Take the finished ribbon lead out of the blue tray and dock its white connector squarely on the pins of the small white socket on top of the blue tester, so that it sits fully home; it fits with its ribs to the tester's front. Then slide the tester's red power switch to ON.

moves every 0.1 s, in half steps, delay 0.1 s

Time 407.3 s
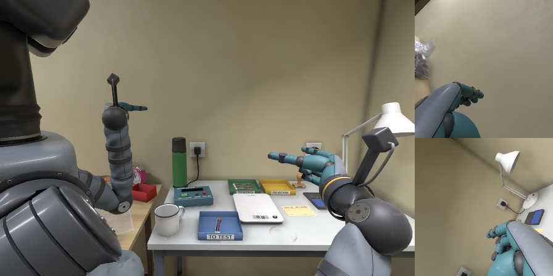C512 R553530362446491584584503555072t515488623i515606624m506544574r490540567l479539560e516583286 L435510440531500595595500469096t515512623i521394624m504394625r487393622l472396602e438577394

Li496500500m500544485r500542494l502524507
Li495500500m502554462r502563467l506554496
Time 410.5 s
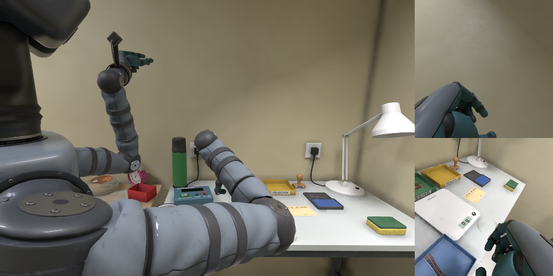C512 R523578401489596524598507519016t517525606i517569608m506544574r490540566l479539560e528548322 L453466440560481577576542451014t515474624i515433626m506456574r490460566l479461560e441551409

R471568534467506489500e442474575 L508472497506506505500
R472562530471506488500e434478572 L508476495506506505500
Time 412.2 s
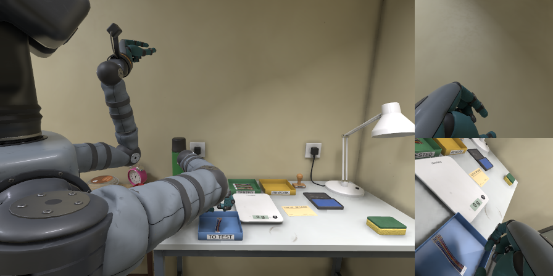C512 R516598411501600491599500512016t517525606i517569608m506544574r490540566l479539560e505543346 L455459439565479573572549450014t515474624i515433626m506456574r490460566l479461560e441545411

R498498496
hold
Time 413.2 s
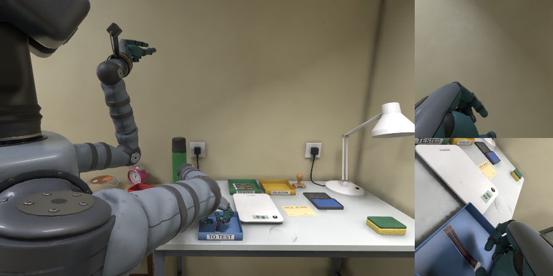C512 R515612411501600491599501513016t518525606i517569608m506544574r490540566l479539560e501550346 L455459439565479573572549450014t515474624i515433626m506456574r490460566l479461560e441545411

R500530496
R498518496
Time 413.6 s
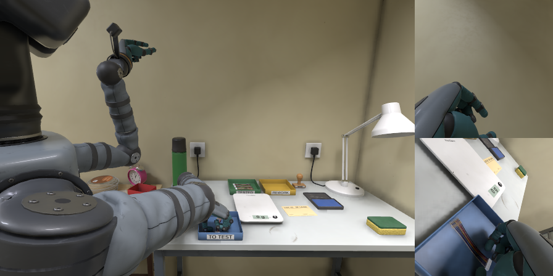C512 R515617411501600491599500513016t518525606i517568607m506544574r490540566l479539560e499552347 L455459439565479573572549450014t515474624i515433626m506456574r490460566l479461560e441545411

R500502496
hold
hold
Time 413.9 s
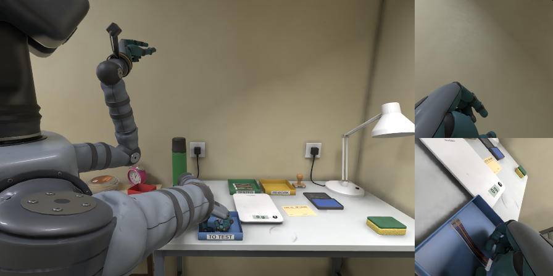C512 R515617411501600491599500513015t518525606i517568607m506544574r490540566l479539560e499552347 L455459439565478573572549450014t515474624i515433626m506456574r490460566l479461560e441545411

Rt500503500i500498501
Rt500505500i500496501
Ri500496501
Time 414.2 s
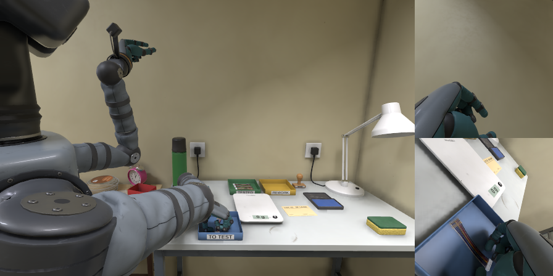C512 R515617411501600491599500513014t518527606i517567607m506544574r490540566l479539560e499552347 L455459439565478573572549450014t515474624i515433626m506456574r490460566l479461560e441545411

Ri500496500
Rt500502500i501496500
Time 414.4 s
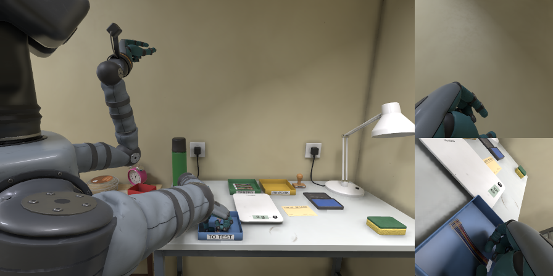C512 R515617412501600491599500513009t518530606i518565607m506543574r490540566l479539560e499552347 L455459439565479573572549450014t515474624i515433626m506456574r490460566l479461560e441545411

Ri501496500
Rt500502500i500496501
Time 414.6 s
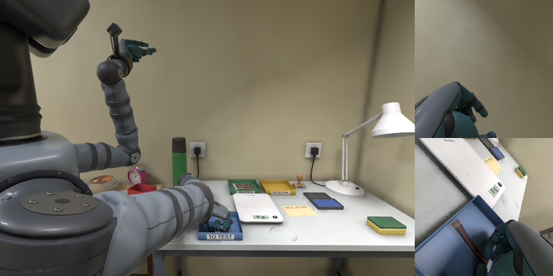C512 R515617412501600491599500513007t518531606i518562607m506543574r490540566l479539560e499552347 L455459439565479573572549450014t515474624i515433626m506456574r490460566l479461560e441545411

Rt500503500i500496501
Rt500503500i500496501
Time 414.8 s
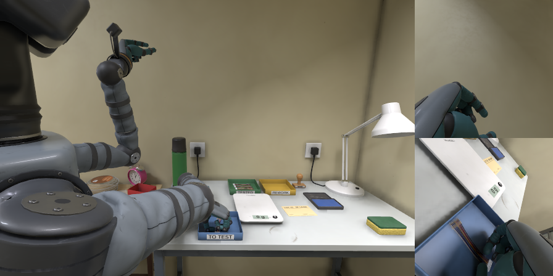C512 R515617412501600491599500513005t517532606i518560607m506543574r490540566l479539560e499552347 L455459439565479573572549450014t515474624i515433626m506456574r490460566l479461560e441545411

Rt500503500i500496500
Rt500500499i500499499l500500499
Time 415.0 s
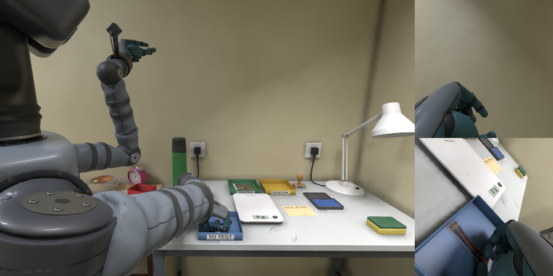C512 R515617412501600491599500513003t517533607i518559608m506543574r490540566l479539560e499552347 L455459439565478573572549450014t515474624i515433626m506456574r490460566l479461560e441545411

Rt501503498i501497498m500500497r500500498l500500498
Rr500500497l501500497
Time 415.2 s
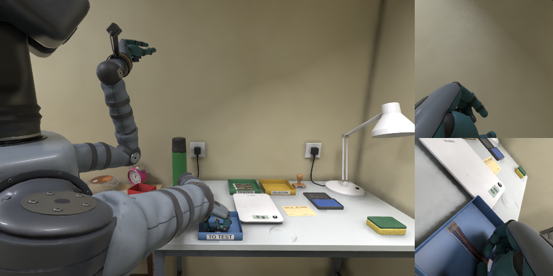C512 R515617412501600491599500513003t517533607i518559608m506543574r490540566l479539560e499552347 L455459439565478573572549450014t515474624i515433626m506456574r490460566l479461560e441545411

Ri501496499m500500497r500500497
Ri500496499m500500497r500500497l501500497 L500500496500502500500
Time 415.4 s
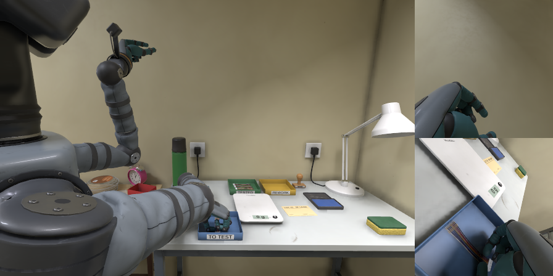C512 R515617412501600491599500513003t518533606i519559607m506544571r490540564l479539558e499552347 L455459439565479573572549450014t515474624i515433626m506456574r490460566l479461560e441545411

R498500496m500500497r500500497 L500504496500504502500
R498496496m500500497r500500497l500500498 L502512496502508504500
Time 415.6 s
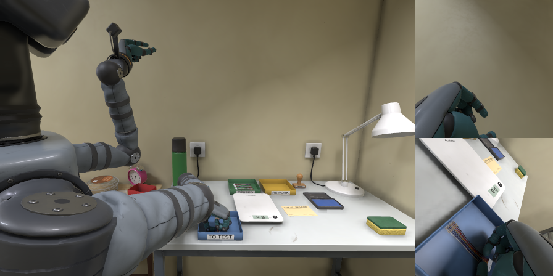C512 R515617411501600491599500513003t518533606i519559607m506544570r490540563l479539556e499552347 L455459439565479573572549450014t515474624i515433626m506456574r490460566l479461560e441545411

R498490494 L506524498504514506500
R500482496m500500497r500501498l500501498 L508534499505522510500
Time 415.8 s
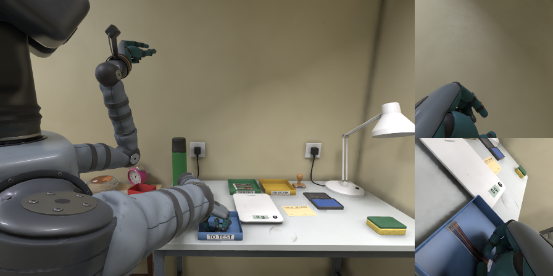C512 R515617412501600491599500513003t518533607i518559608m506544567r491539560l479539555e499552347 L456461439569479570569551448014t515474624i515433626m506456574r490460566l479461560e439549411

R500470496 L510542499505528512500
R500460496 L512548499507530513500
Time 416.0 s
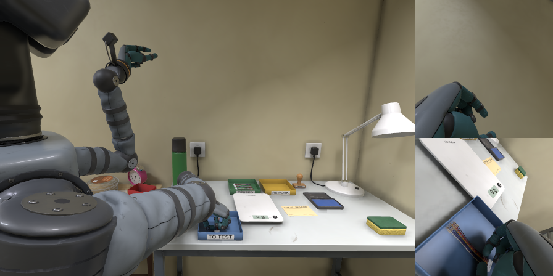C512 R515615412501600491599500513003t518533607i518559608m506544566r491540559l479540554e500551346 L457465439576481562561554442014t515474624i515433626m506456574r490460566l479461560e435555411

R498452496502496502500t500504498m500501499r499501499l500501499 L512550497507532513500
R496448496504492506500 L512550499507532513500
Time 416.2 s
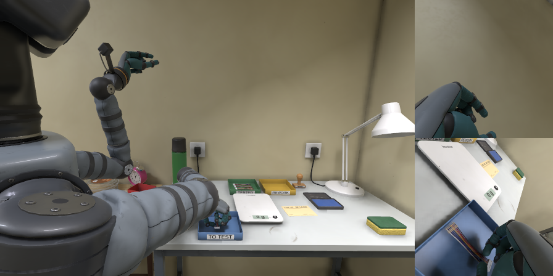C512 R515611412501600491599500513003t518533607i518559608m506544565r491540559l479540553e501549346 L459470439582483555554558439014t515474624i515433626m506456574r490460566l479461560e432558411

R494448496507486511500 L514550499507532513500
R490452499507482517500r500502499 L516550499507534513500
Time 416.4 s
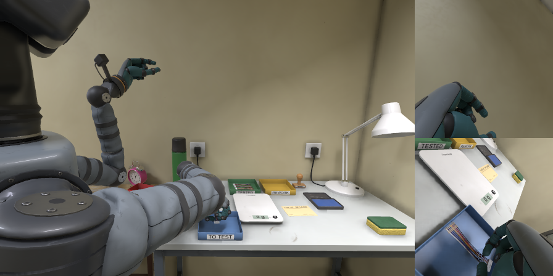C512 R514604412498600494598503517004t518533607i518559608m506544564r490541558l479541553e508545344 L461477439590487542540563433014t515474624i515433626m506456574r490460566l479461560e423567409

R486458499510478521500 L516550499507534513500
R484460501512476521500e536496473 L514550499505532514500
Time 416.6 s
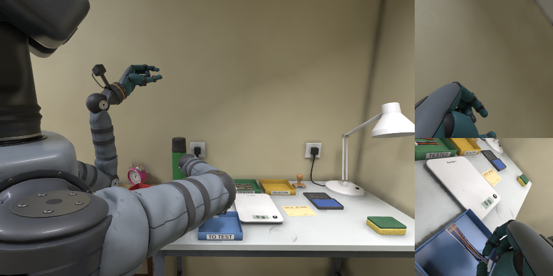C512 R513599412491600496596509525004t518533607i518559608m506545564r490542558l479541552e513543341 L463483439595490529528566431014t515474624i515433626m506456574r490460566l479461560e417572408

R486460501512476521500 L514550499505532514500e431526486
R484460501512476523500 L516548499507534513500
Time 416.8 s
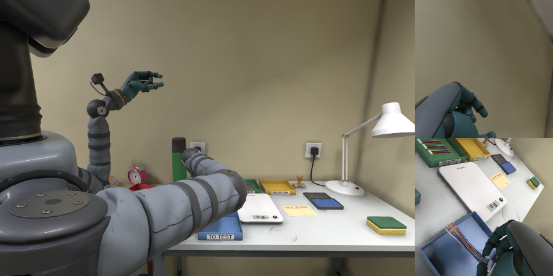C512 R510595413484599500593515535004t518533607i518559608m506545564r490542557l479541552e516543338 L464489438598495517516569429014t515474624i515433626m506456574r490460566l479461560e409575406

R484460501512476523500 L516548501507534511500
R486460501510476523500 L516550501507532511500
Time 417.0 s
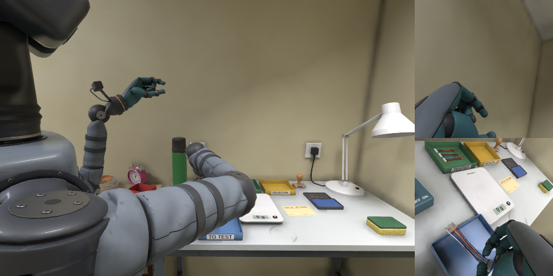C512 R509592413477597502589520542004t518533607i518559608m506545564r490542557l479541552e518543336 L466493438600499508506571430014t515474624i515433626m506456574r490460566l479461560e405576406

R486462501510476523500 L516550501507532513500
R484462501512474521500 L516548499505532514500
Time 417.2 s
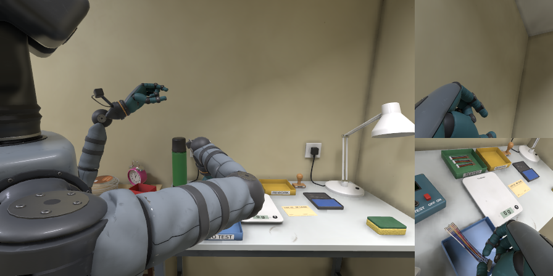C512 R507587414468595503582526550004t518533607i518559608m506545564r490542557l479541552e521542334 L467499439600503496495573432014t515474624i515433626m506456574r490460566l479461560e399577404

R484462501512474521500 L518548499505532514500
R486462501512476523500 L518550499507534513500
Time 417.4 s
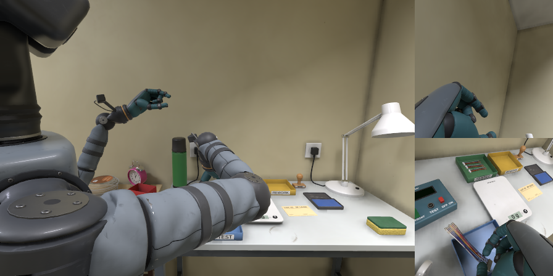C512 R504582414459591504572530562004t518533607i518559608m506545564r490542557l479541552e523542331 L469506439598510481480573435014t515474624i515433626m506456574r490460566l479461560e396576404

R486462501512476523500 L518548499509534513500
R484460503512476523500 L518548497509532513500
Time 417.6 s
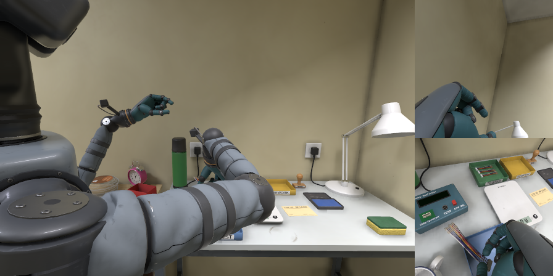C512 R503577415450587503564534570004t518533607i518559608m506545564r490542557l479541552e524542330 L471512439594515469468574440014t515474624i515433626m506456574r490460566l479461560e398575405

R484460503512476523500 L518548497507532513500
R484462501512476521500 L518548499507532513500
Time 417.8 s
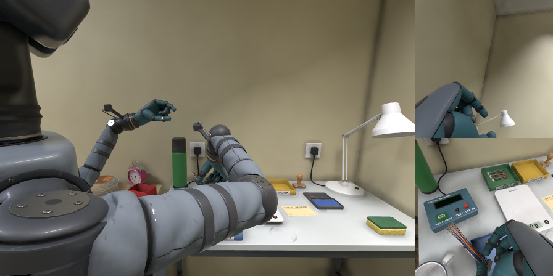C512 R501573416443582502554535577004t518533607i518559608m506545564r490542557l479541552e524542330 L473518438588521458458574447014t515474624i515433626m506456574r490460566l479461560e401574407

R484464501512476521500 L518548499507532513500
R484464503512476523500 L520550498507532513500
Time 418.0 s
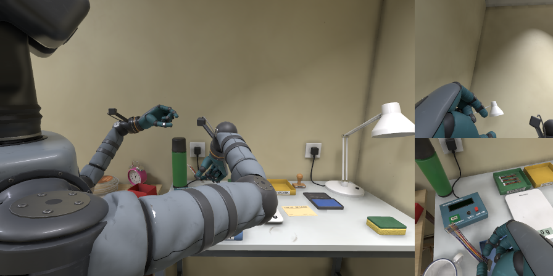C512 R499568416436577500543536583004t518533607i518559608m506545564r490542557l479541552e524542330 L475524438581526448448573455014t515474624i515433626m506456574r490460566l479461560e403572409

R484466503510478521500 L520550498507532513500
R486472501509482517500 L520548498507532513500
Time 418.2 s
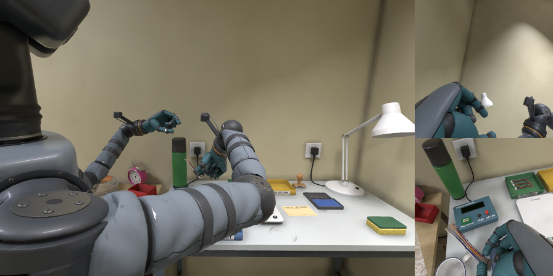C512 R497564417430571497532535588004t518533607i518559608m506545564r490542557l479541552e522542332 L477530438573531439439571464014t515474624i515433626m506456574r490460566l479461560e407569411

R490480499507488511500 L520548498507532513500
R494488496504492506500 L520548498507532513500
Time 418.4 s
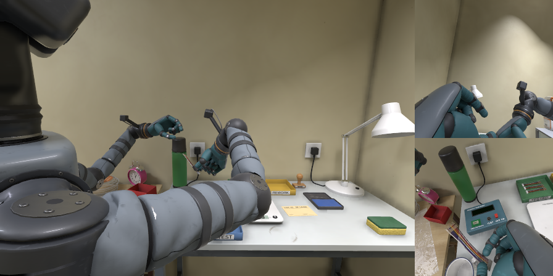C512 R495561417426567495525534591004t518533607i518559608m506545564r490542557l479541552e522542333 L479535438563536431432569474014t515474624i515433626m506456574r490460566l479461560e411564413

R498492496502496504500 L518544497507528511500
L514536495507522509500
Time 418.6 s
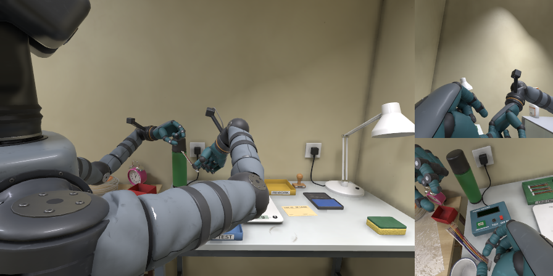C512 R495560417425566494522533592004t518533607i518559608m506545564r490542557l479541552e521542333 L480540438555540426427566482014t515474624i515433626m506456574r490460566l479461560e414562415

L510526495505516508500
R498500496 L506516496502510506500
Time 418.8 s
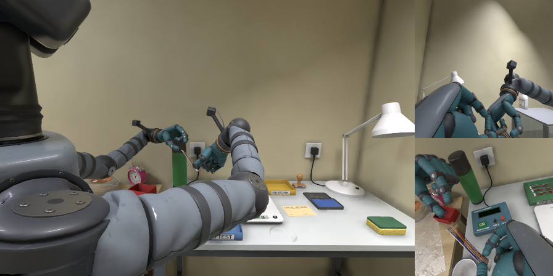C512 R495560417425565494521533592004t518533607i518559608m506545564r490542557l479541552e521542333 L482545438545544422423564492014t515474624i515433626m506456574r490460566l479461560e419555417

L502506494502506504500
L500500494
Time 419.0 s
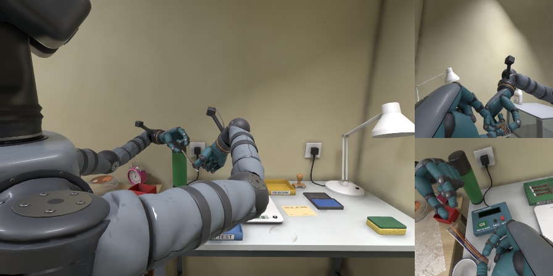C512 R495560417425565494521533592004t518533607i518559608m506545564r490542557l479541552e521542333 L482546438541545421422563495014t515474624i515433626m506456574r490460566l479461560e421553417

hold
hold
